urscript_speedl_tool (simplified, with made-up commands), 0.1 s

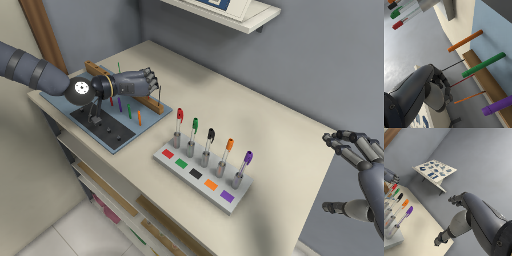R 258 312 209, -5 68 73, -5 -73 68, 96, tips 15 -12 123, 21 106 124, 4 106 125, -13 107 122, -28 104 102. L -103 435 620, 27 20 94, -96 0 28, 0, tips 17 -39 106, 19 -52 108, 6 -44 72, -10 -40 64, -22 -39 58. Base. Camera 553, 6 72 69, 100 -8 0

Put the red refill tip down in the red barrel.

right: speedl(in_tool([0.000, 0.000, 0.000, 0.00, 0.00, 0.00]), a=5)
right: rq_move(0)
right: set_thumb([0.000, 0.000, 0.000])
right: set_index([0.000, 0.000, 0.000])
right: set_middle([0.000, 0.000, 0.000])
right: set_ring([0.000, 0.000, 0.000])
right: set_little([0.000, 0.000, 0.000])
left: speedl(in_tool([-0.007, -0.002, -0.011, 0.00, 0.00, 0.00]), a=5)
left: rq_move(255)
left: set_thumb([0.000, 0.000, 0.000])
left: set_index([0.000, 0.000, 0.000])
left: set_middle([0.000, 0.000, 0.000])
left: set_ring([0.000, -0.005, -0.010])
left: set_little([0.000, 0.000, 0.000])
set_base([0.000, 0.000, 0.00])
